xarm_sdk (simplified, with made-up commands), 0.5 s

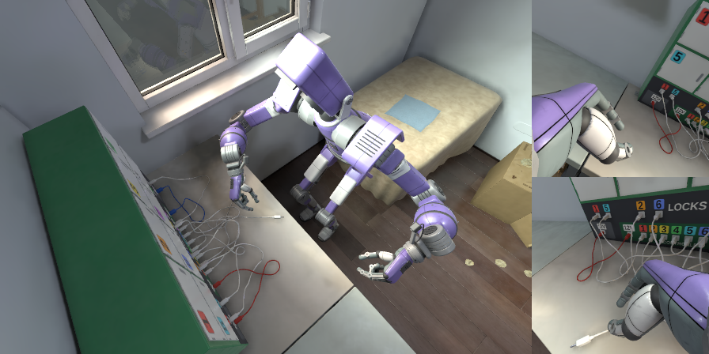R 468 -30 90, -29 64 -71, 95 25 -16, 12, tips 15 28 124, 15 66 126, 7 44 75, -10 40 66. L 359 402 163, 42 -73 -54, -86 -50 0, 12, tips 15 -27 124, 15 -66 126, 7 -43 74, -10 -40 66. Base. Camera 674 400 1006, -30 -45 -84, -76 64 -7
right.set_servo_cartesian([467.7, -29.8, 90.0, -167.0, -43.0, 96.0])
right.set_gripper_position(108)
right.move_thumb(15.1, 27.7, 124.4)
right.move_index(15.2, 65.8, 125.7)
right.move_middle(6.7, 43.8, 74.6)
right.move_ring(-10.0, 40.3, 65.9)
left.set_servo_cartesian([358.5, 401.8, 162.6, 179.9, -57.1, -59.6])
left.set_gripper_position(109)
left.move_thumb(15.3, -27.5, 124.2)
left.move_index(15.1, -66.0, 125.7)
left.move_middle(6.6, -43.5, 74.1)
left.move_ring(-10.0, -40.3, 66.3)
base.move(0.0, 0.0, 0.0)

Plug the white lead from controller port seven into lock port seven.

right.set_servo_cartesian([458.3, -6.3, 80.3, -174.6, -47.3, 121.9])
right.move_thumb(15.2, 27.0, 124.3)
right.move_index(15.0, 65.7, 125.7)
right.move_middle(6.5, 43.4, 74.6)
right.move_ring(-10.0, 40.3, 65.8)
left.set_servo_cartesian([358.6, 401.9, 162.6, 179.7, -57.1, -59.4])
left.set_gripper_position(112)
left.move_thumb(15.0, -27.0, 124.9)
left.move_index(15.0, -66.4, 125.7)
left.move_middle(6.5, -43.5, 74.2)
left.move_ring(-10.0, -39.8, 66.4)
